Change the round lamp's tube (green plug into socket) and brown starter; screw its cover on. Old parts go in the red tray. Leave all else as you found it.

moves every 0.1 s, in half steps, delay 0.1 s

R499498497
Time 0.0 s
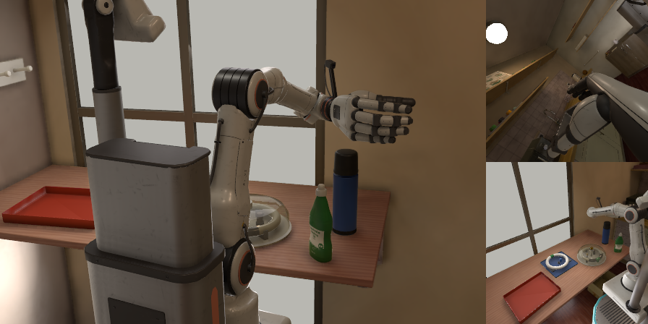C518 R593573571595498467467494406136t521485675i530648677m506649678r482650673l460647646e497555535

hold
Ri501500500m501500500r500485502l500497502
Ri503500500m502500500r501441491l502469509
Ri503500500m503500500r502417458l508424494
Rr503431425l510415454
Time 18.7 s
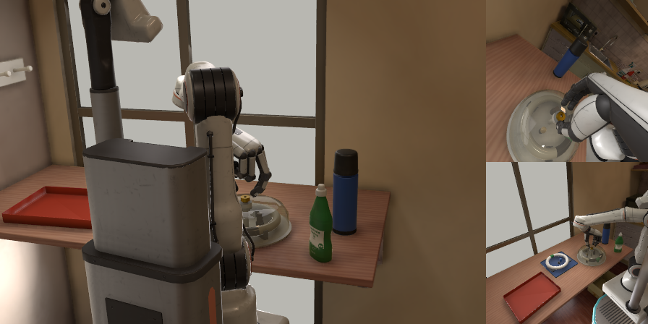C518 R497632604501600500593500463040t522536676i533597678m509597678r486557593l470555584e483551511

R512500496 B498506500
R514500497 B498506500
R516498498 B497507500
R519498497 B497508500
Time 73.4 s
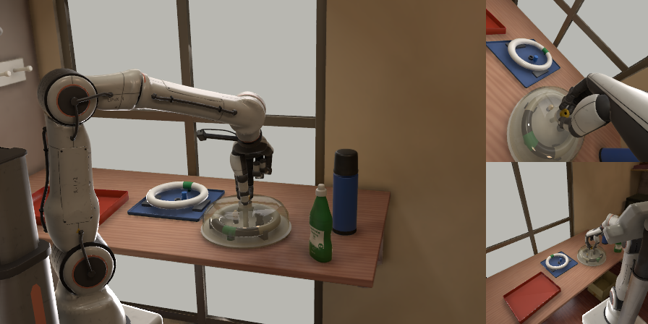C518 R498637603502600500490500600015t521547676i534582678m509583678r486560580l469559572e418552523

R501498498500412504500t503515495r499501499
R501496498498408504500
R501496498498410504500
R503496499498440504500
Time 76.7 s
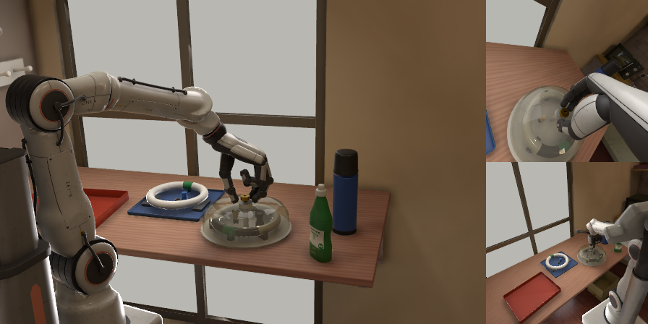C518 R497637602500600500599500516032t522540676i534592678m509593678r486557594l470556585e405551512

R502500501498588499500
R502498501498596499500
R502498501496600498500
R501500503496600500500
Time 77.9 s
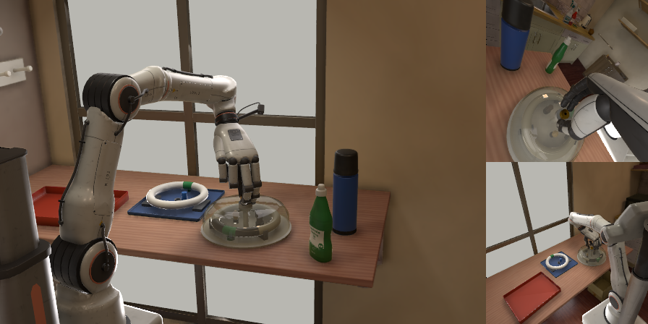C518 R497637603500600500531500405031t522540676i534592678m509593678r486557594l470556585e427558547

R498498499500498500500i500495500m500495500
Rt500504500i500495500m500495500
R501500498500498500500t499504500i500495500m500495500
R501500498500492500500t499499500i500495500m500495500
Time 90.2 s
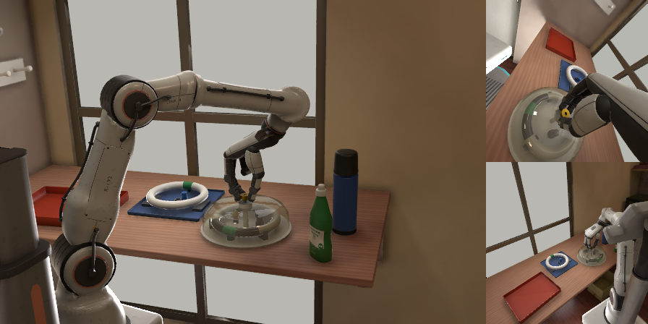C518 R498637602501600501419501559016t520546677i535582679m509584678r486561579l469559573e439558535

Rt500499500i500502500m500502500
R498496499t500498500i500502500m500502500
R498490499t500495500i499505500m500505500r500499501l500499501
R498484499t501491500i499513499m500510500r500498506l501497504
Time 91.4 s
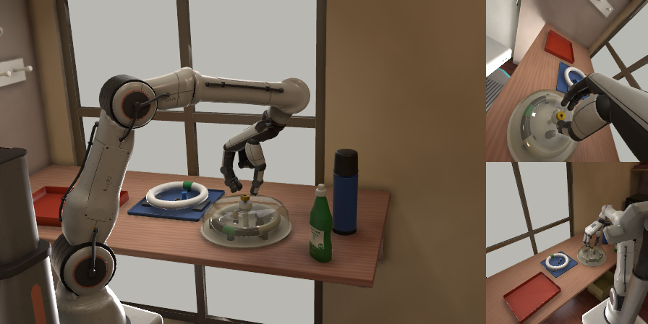C518 R498631602501600501419501559037t521537677i534595678m509596678r486557593l469556583e438558535

Rt500479503i497525504m498477480
Rt500462502i494537502m499470457l501500501
Rt501459498i491540496m501475443
Rt501468495i492527494m502490453l501499501
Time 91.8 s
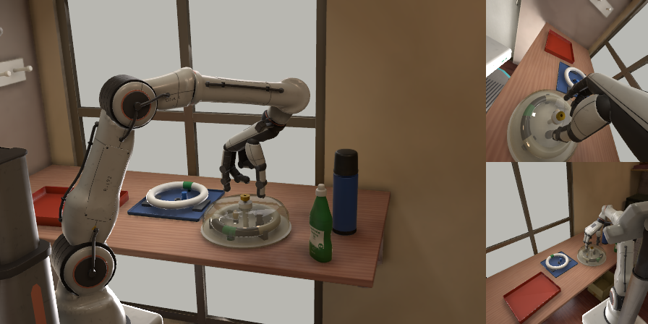C518 R498631602501600501419501559077t521501679i527634680m508564632r486557594l470556584e438558535

Ri494514496m501497478
Rm500499492
Rm500500496
hold
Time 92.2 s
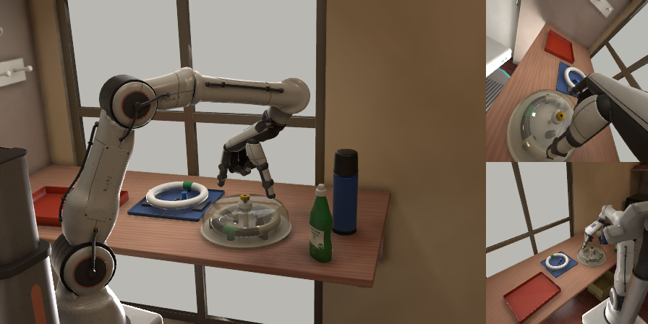C518 R498631602501600501419501559100t522484675i521649676m509561608r486557594l470555585e438558535

hold
Rm500500499
R501498498500502500500t500509502i500497501
R501498498500516500500t500515502i500492502
R499500497500528500500t500517501i500489501
R499500497500534500500t500512500i500489501
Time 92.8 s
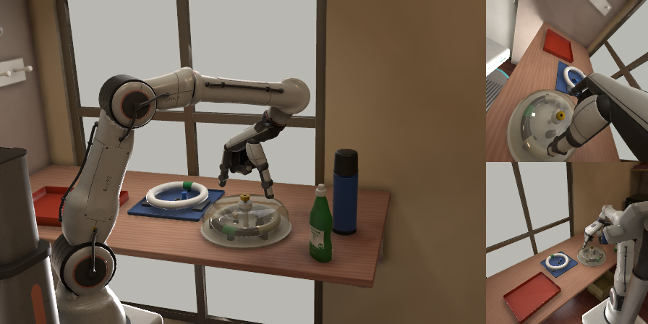C518 R498631602501600500424501565085t522496677i521642678m509562606r486557594l470555585e436557533

R499500497501536498500t500511500i500489500
R500500496501536498500t500512500i500488500
R500502496501536498500t500514500i500489500
R500502496500538500500t500511500i500489500
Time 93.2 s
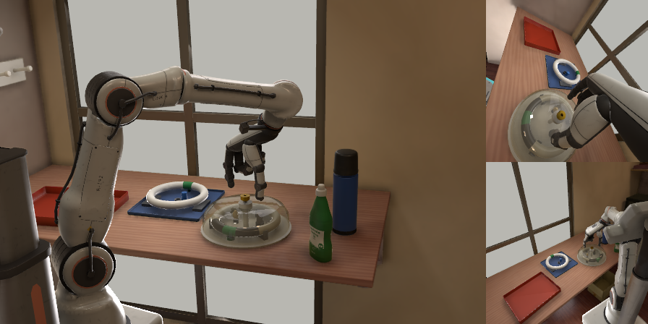C518 R498632602501600500444501583061t522511677i521626678m509562606r486557594l470555585e430554529

R499500497500536500500t500509496i500488500
R501500498501536498500t500508490i500489495
R499500497501536498500t500509483i500488486
R499500497501536498500t500505487i502488479
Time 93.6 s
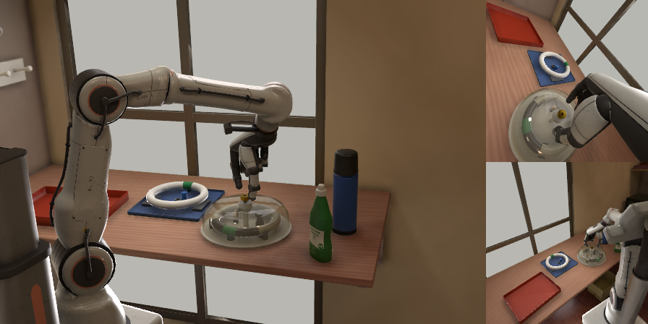C518 R499632601500600499469501595039t522525670i522610675m509562606r486557594l470555585e422552525

R499502497501536498500t501503491i502490485
R499502497501534498500t502507494i502492493
R499502497501534498500t501506495i500497498
R501500498501536498500i500497499
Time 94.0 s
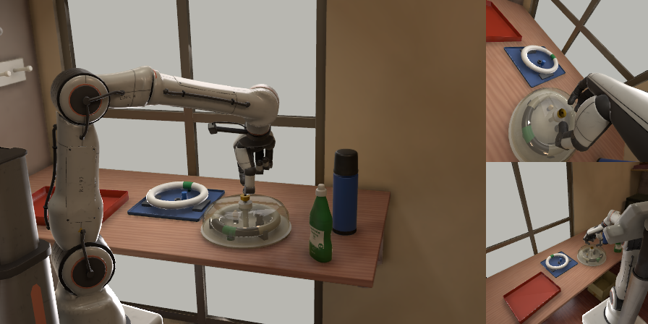C518 R499633601500600500495500600025t524533656i524597657m509562605r486557594l470555585e415551521

R501500498501536498500t500500499i500499500
R501500498499536497500t500501500
R499502497499532497500
R499500497501520498500t500505499i500497499m500500499r500500499l500500499
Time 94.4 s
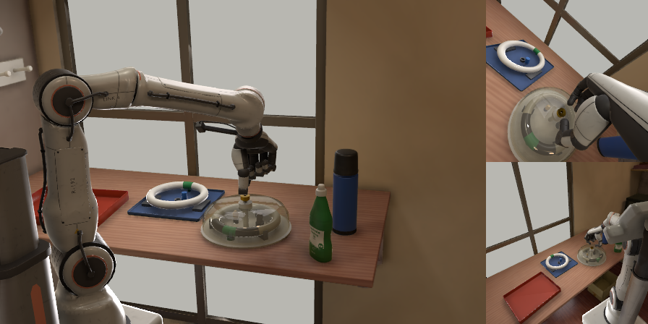C518 R499633601499600500522500597022t523535655i524596657m509562605r486557594l470555585e408551517

Rt500502500i500499500m500501500r500499500l500501500
Rt500503499i500497499m500500499r500500499l500500499
Rt500500501i500501500m500500501r500500501l500500501
R500502500
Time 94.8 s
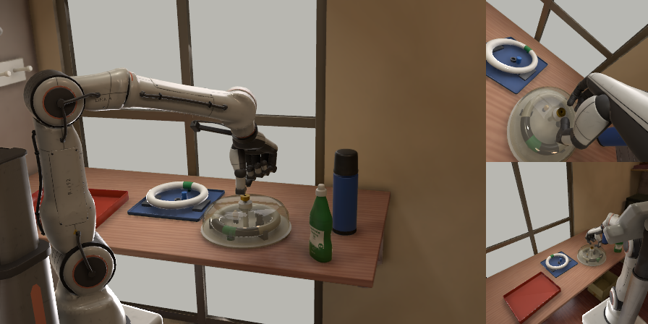C518 R499633601500600500528500596018t524539654i524594656m509562605r486557593l469555584e407551517

R501518507498500499500
R501536513l501500500
R500538511
R498528504
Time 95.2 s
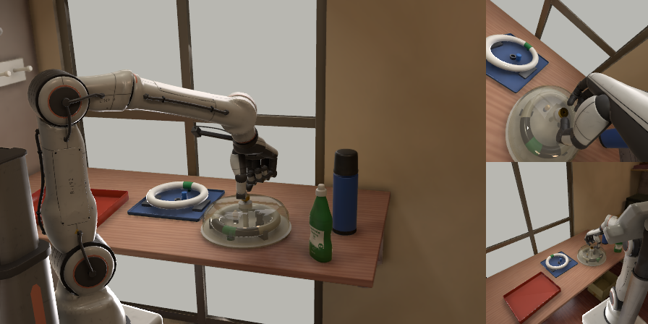C518 R499639603500600499528501596019t524538655i524595656m509562606r486557594l470555585e409551518

R500518500
R500514500
hold
hold
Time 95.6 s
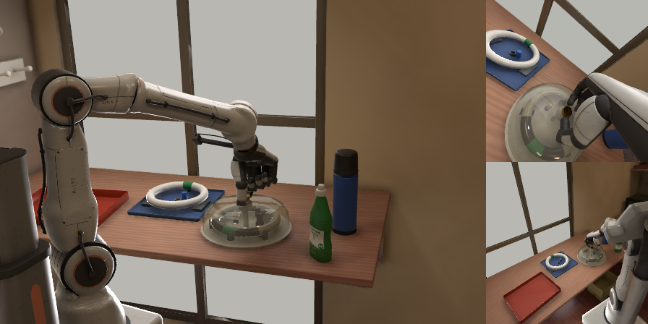C518 R499643603500600499528501596019t524538655i524595656m509562606r486557594l470555585e410551519

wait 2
Rt501503499i500498500
Rt501505500i501495501
hold
Ri500495500
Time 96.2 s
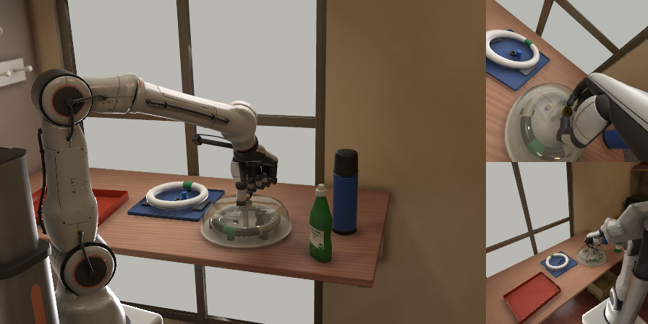C518 R499643603500600499528500596013t524542655i525592657m509562606r486557594l470555585e410551519

Rt500497500i500494500
Ri500494500
Ri501494500
Rt500502500i500499499r500500499
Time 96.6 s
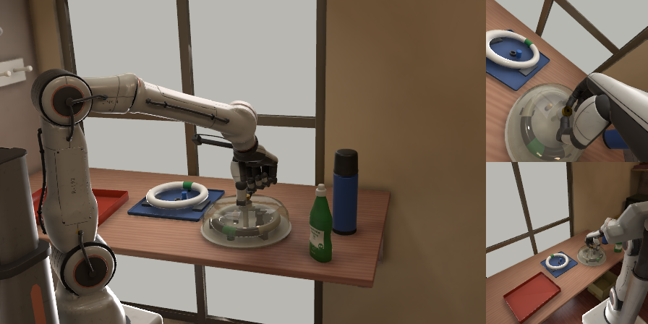C518 R499642603500600500528500596013t524539655i525586658m509562605r486557594l470555585e410551519

Rt500505499i500497498m500500498r500500498l500500498
Rt501507498i501495497m500499495r500500496l501500496
Ri501494497r500500496
Rt500506498i501492497m500500495r500500496l501501496
Rm500500495r500500496l501501496
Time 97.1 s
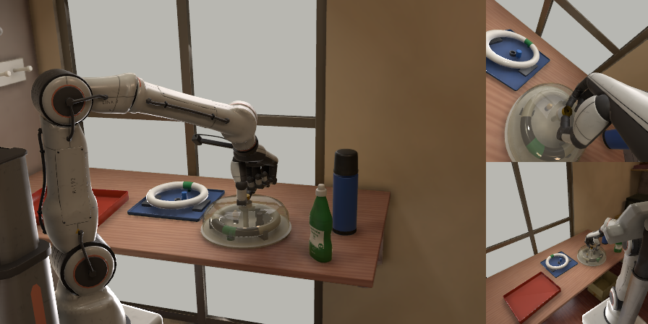C518 R499643603500600500528500596010t524543654i525586657m509561601r486557590l470556581e410551519

Rm500500496r500500496
Rm500500496r500501496l500501497
Rt501505498m500500496r500501496l500501497
Rm500500496r500501496l500501497
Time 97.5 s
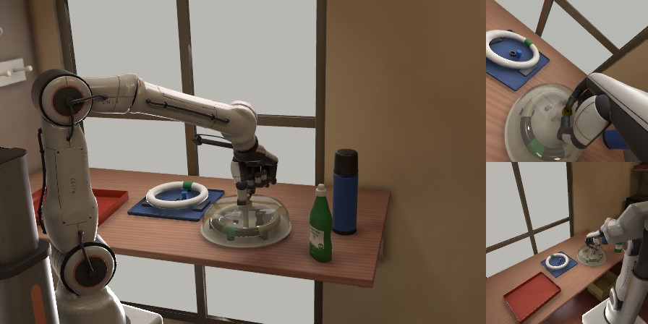C518 R499642603500600500528500596009t524543654i525586657m509561595r486557585l470557577e410551519

Rm500501496r499501496l500501497
hold
hold
R499494497m500502498r500502499l500501499
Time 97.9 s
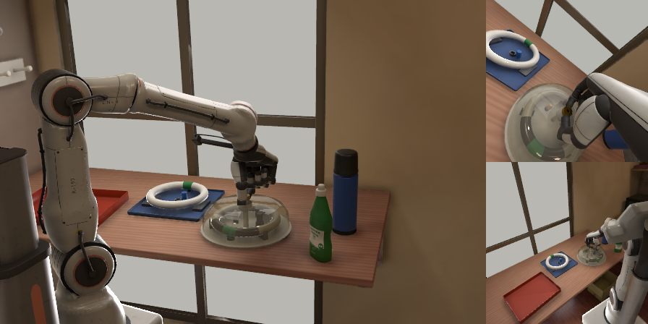C518 R499642603500600500528500596010t524543654i525586657m509562590r486558581l469558573e410551519

R499486497
R498478499
R500470500t501507498i501493497r499502499
R502462501
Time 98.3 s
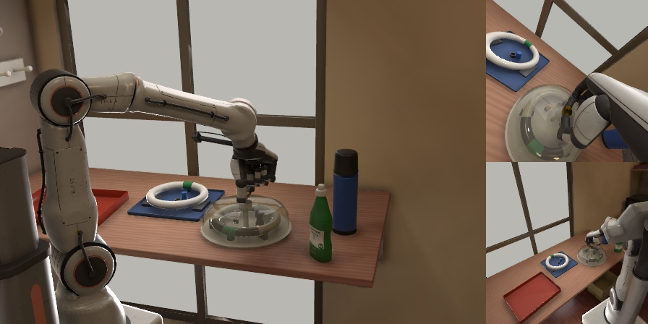C518 R499640603500600500528500596010t524543654i525584657m509564589r486560580l469559572e409551518

R502454505
R499458528
R499466554
R498482573
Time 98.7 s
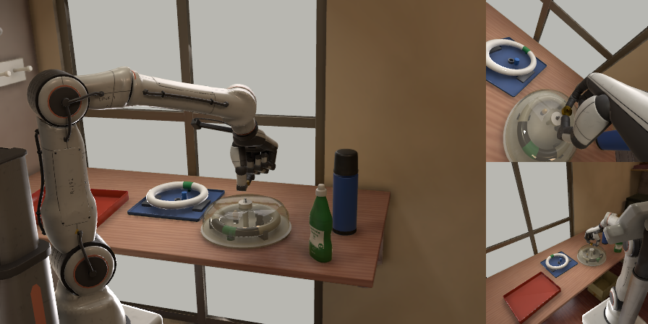C518 R499631607500600500528500596009t524543655i525584657m509564589r485561580l469559572e410551519

R499494582
R499500586
R499500586
R498498588
